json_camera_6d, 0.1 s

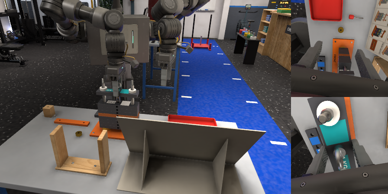R -121 -27 901, -1 90 44, -16 43 -89, 50. L 87 -73 878, -1 91 42, -32 40 -86, 70. Base. Camera 591, 1 -90 -44
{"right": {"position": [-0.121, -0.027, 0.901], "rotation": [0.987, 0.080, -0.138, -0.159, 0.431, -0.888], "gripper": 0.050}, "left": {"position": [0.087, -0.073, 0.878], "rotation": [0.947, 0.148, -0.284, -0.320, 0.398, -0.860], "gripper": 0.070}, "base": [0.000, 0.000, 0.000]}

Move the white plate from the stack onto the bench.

{"right": {"position": [-0.120, -0.035, 0.896], "rotation": [0.987, 0.081, -0.139, -0.160, 0.430, -0.888], "gripper": 0.040}, "left": {"position": [0.085, -0.095, 0.875], "rotation": [0.984, 0.090, -0.152, -0.176, 0.431, -0.885], "gripper": 0.070}, "base": [0.000, 0.000, 0.000]}
